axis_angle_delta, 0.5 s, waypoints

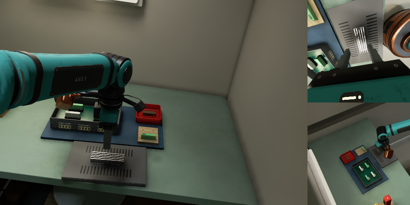R 554 -396 90, 0 0 -100, -97 23 0, 54. Camera -189 -276 653, 83 -27 -49, -24 -96 12

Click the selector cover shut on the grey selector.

position: -1.1 0.0 -6.2; rotation: -0.57 0.46 0.68 0.4
